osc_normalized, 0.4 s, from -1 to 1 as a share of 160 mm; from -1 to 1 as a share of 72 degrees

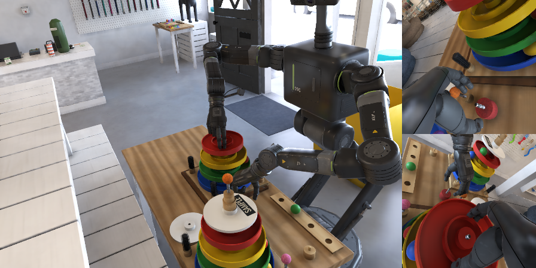R 400 -112 206, 0 0 -100, 49 87 0, 83, tips 15 -3 125, 24 95 126, 6 95 125, -11 42 56, -22 42 51. L 433 108 88, 0 0 -100, -62 79 0, 56, tips 15 -11 125, 24 -82 126, 7 -82 125, -10 -40 66, -22 -39 60. Base. Camera 890 879 845, -33 -81 -48, -90 42 -10

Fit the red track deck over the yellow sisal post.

[-0.002, -0.002, -0.041, 0.000, 0.000, 0.000, -0.42, 0.000, 0.000, 0.000, 0.000, 0.000, 0.000, 0.000, 0.000, 0.000, 0.000, 0.000, 0.000, 0.000, 0.000, 0.000, 0.000, 0.000, 0.000, 0.000, 0.000, 0.000, -0.17, 0.000, 0.000, 0.000, 0.000, 0.000, 0.000, 0.000, 0.000, 0.000, 0.000, 0.000, 0.000, 0.000, 0.000, 0.000, 0.000, 0.000, 0.000]
